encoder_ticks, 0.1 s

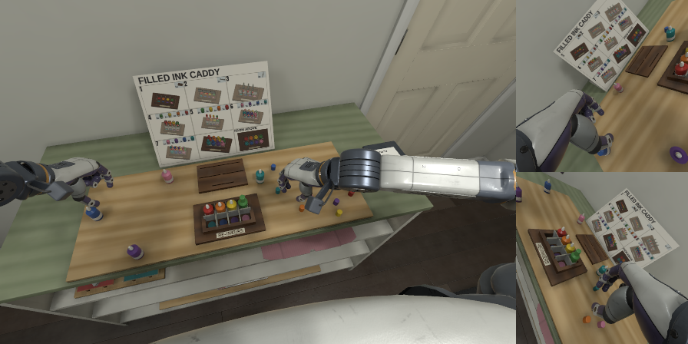R joints 52 68 -78 134 36 -51 45, 424 -178 924, 5 3 -100, 85 53 6, 29, tips 15 25 124, 23 69 125, 6 69 125, -10 40 66, -21 39 59. L joints 56 75 -67 118 65 -50 22, 502 292 964, 0 0 -100, -91 42 0, 24, tips 15 -19 124, 15 -74 126, 6 -43 74, -10 -40 66, -22 -40 59. Torso joints 746. Base. Camera 123 -16 1449, 59 -13 -80, -22 -98 0
2639,2824,1165,3571,2460,1466,2563,29,15,25,124,23,69,125,6,69,125,-10,40,66,-21,39,59,2680,2898,1287,3388,2782,1480,2300,24,15,-19,124,15,-74,126,6,-43,74,-10,-40,66,-22,-40,59,746,0,0,2048

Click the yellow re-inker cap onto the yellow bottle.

2630,2962,1152,3565,2556,1612,2425,29,15,25,124,23,69,125,6,69,125,-10,41,66,-21,39,60,2681,2897,1287,3388,2782,1479,2300,24,15,-19,124,15,-74,126,6,-44,74,-10,-40,66,-22,-40,59,746,0,0,2048
